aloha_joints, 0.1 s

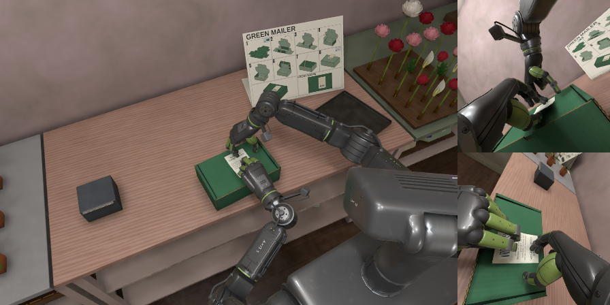R joints 68 17 -56 68 70 -79 -23, 578 -51 918, -6 -14 -99, 44 89 -15, 48, tips 15 14 124, 24 76 125, 7 78 125, -10 40 66, -22 39 60. L joints 23 7 -61 106 -57 -71 69, 510 -22 923, 79 4 -61, -61 -3 -79, 19, tips 15 -29 124, 24 -63 125, 6 -62 125, -10 -41 62, -22 -40 55. Torso joints 407. Base. Camera -9 271 1806, 55 -24 -80, -47 -88 -6
[0.409, 0.124, -1.066, 1.843, -0.999, -1.244, 1.206, 0.20, 0.015, -0.029, 0.124, 0.024, -0.063, 0.125, 0.006, -0.062, 0.125, -0.010, -0.041, 0.062, -0.022, -0.040, 0.055, 1.185, 0.292, -0.978, 1.190, 1.215, -1.378, -0.396, 0.50, 0.015, 0.014, 0.124, 0.024, 0.076, 0.125, 0.007, 0.078, 0.125, -0.010, 0.040, 0.066, -0.022, 0.039, 0.060, 0.407, 0.000, 0.000, 0.000]

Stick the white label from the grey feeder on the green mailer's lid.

[0.409, 0.124, -1.067, 1.847, -0.997, -1.245, 1.203, 0.24, 0.015, -0.025, 0.124, 0.024, -0.063, 0.125, 0.006, -0.063, 0.125, -0.010, -0.042, 0.064, -0.022, -0.040, 0.057, 1.179, 0.283, -0.993, 1.167, 1.207, -1.382, -0.402, 0.61, 0.015, 0.014, 0.125, 0.025, 0.090, 0.126, 0.007, 0.086, 0.128, -0.010, 0.040, 0.066, -0.021, 0.039, 0.059, 0.407, 0.000, 0.000, 0.000]
